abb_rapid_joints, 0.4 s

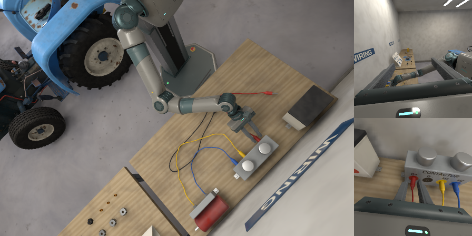R joints 45 29 -39 87 -163 71 42, 839 -302 63, 72 -11 -68, -15 -99 0, 30. L joints 67 23 -10 98 -59 85 -16, 546 88 572, -18 -98 -7, -98 17 10, 128. Torso joints 782. Base. Camera 837 -506 1181, -33 4 -94, 77 59 -24
T_ROB_R: MoveAbsJ [44.9,29.2,-38.7,86.7,-162.5,71.2,41.7], vmax, fine, tool0;
T_ROB_R: g_MoveTo 30.3;
T_ROB_L: MoveAbsJ [66.9,23.2,-10.2,98.3,-59.4,84.8,-15.7], vmax, fine, tool0;
T_ROB_L: g_MoveTo 128.0;
Set_torso [782.1];
Set_base [0.0,0.0,0.0];

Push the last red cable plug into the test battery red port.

T_ROB_R: MoveAbsJ [44.0,31.2,-39.5,101.0,-157.4,77.4,39.3], vmax, fine, tool0;
